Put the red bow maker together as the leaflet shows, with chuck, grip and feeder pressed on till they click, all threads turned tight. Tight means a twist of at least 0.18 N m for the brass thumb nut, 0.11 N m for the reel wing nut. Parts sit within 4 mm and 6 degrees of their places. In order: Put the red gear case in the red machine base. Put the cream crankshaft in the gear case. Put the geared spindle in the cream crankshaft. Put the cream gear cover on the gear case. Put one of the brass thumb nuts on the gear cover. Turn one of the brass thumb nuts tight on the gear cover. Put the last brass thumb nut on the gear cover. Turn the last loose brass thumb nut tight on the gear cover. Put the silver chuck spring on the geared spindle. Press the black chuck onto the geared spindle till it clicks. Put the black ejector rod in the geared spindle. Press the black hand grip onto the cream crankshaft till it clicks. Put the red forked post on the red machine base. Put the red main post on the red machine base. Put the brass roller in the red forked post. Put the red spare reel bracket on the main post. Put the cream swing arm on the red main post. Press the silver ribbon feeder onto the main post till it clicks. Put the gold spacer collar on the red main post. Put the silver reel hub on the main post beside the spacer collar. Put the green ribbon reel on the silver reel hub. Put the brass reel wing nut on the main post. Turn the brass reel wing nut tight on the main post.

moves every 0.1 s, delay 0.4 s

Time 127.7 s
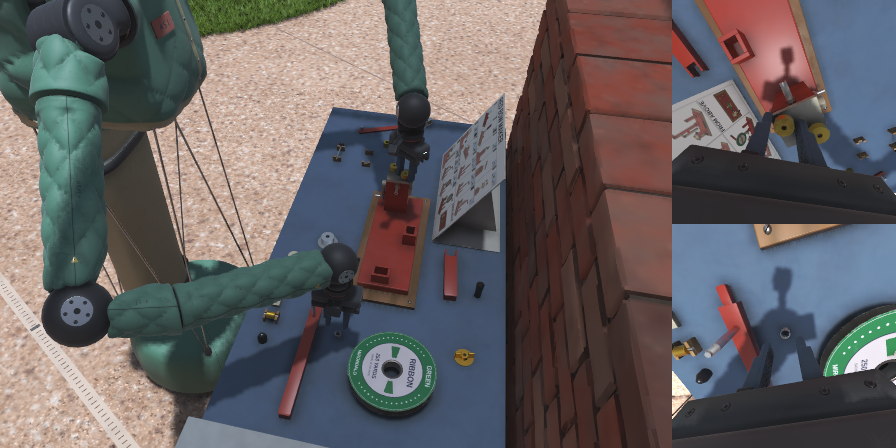C544 R499770439500600500597500478031e383693392 L548743544500600500422500562032e526624652

L499498501500444500500
L499499501500444500500e500510497
L499499502500444500500
L499498501500443500500e500509497
L499499502500443500500
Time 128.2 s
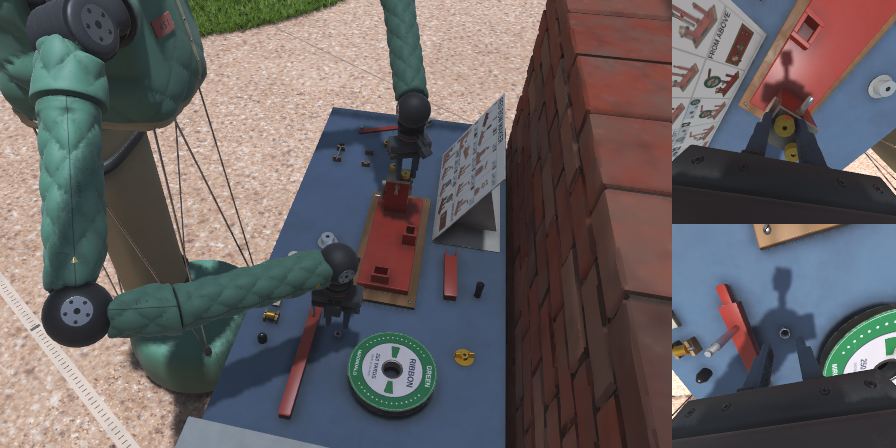C544 R499770438500600500597500478031e383693392 L548743544500600500403500474032e525626653

L499498501500444500500e500510496
L499499501500443500500
L499498501500444500500e500509497
L499499501500444500500
L499499501500444500500e499512498
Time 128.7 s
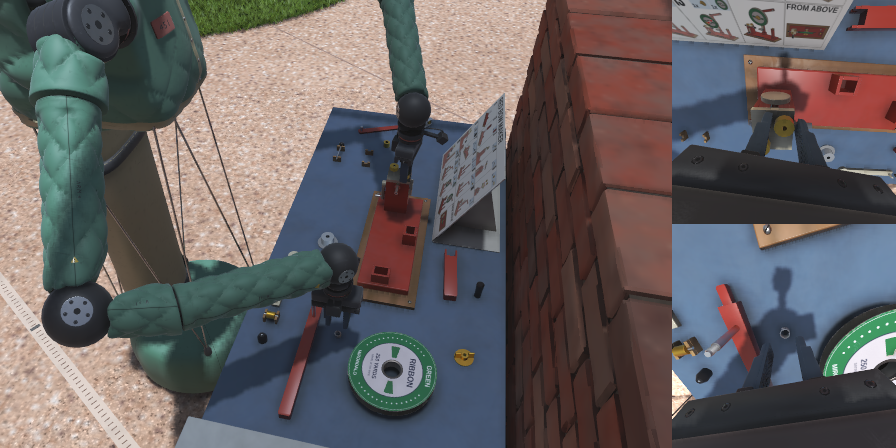C544 R499770439500600500597500478031e383693392 L548742544500600500471500404032e525629655

L499499501500444500500
L500498501500445500500e499511498
L499499502500448500500
L499499501500467500500
L499499501500488500500
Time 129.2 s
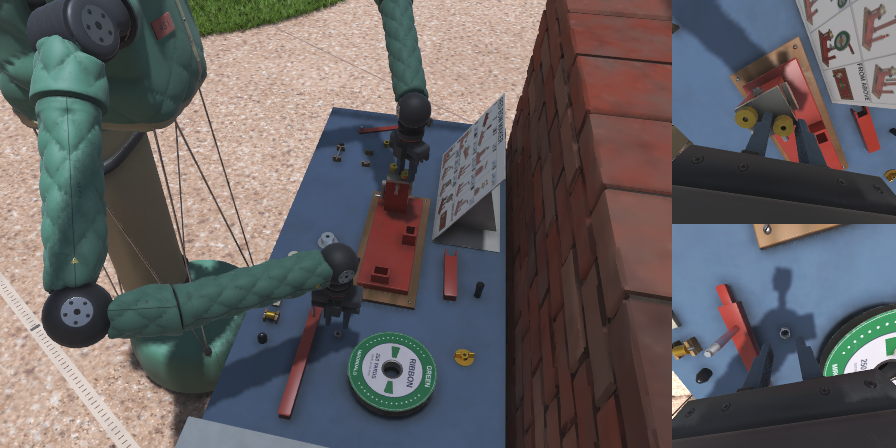C544 R499769438500600500597500478031e383693392 L547743544499600500575501434032e524634657

hold
L499498501500500499500
hold
L499499502
hold
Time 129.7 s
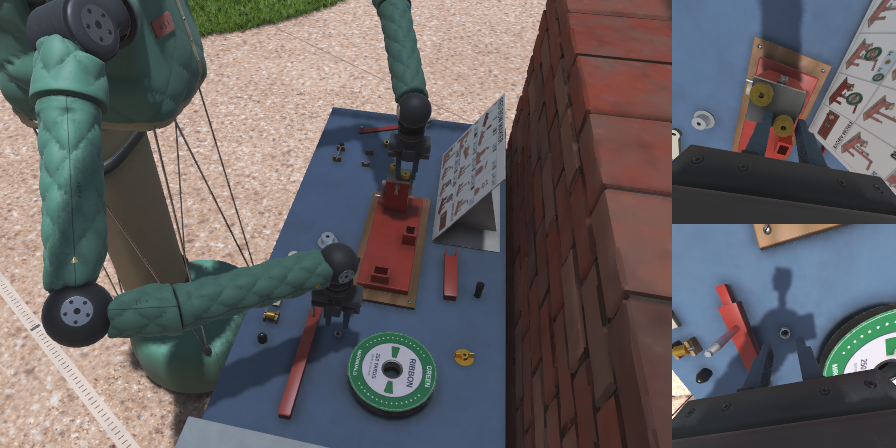C544 R499770439500600500597500478031e383693392 L548743544499600500599501488032e523637658

hold
L499499501500523500487e503496491
L499499501500546500500
L500498500499556500500e503494492
L499499501499556500500
